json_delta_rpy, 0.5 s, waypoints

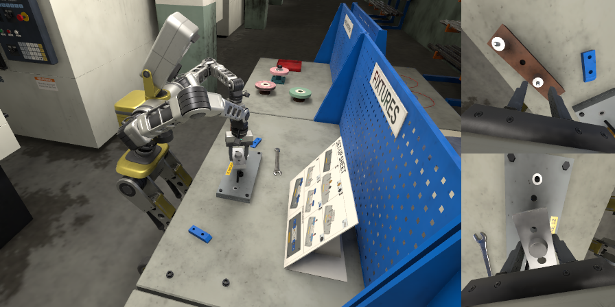R 388 -11 100, 0 0 -100, -94 -35 0, 54. L 298 312 86, 0 0 -100, 71 -71 0, 42. Base. Camera 574 -933 797, -19 79 -59, 97 24 2

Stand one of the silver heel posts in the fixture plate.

{"right": {"position": {"x": 16.1, "y": 0.5, "z": -18.3}, "rotation": {"roll": -0.2, "pitch": -0.2, "yaw": -20.2}, "grip": 0.40}, "left": {"position": {"x": -0.3, "y": 0.0, "z": 0.0}}, "base": {"forward": -0.1, "left": 0.0, "turn_left": 0.0}}
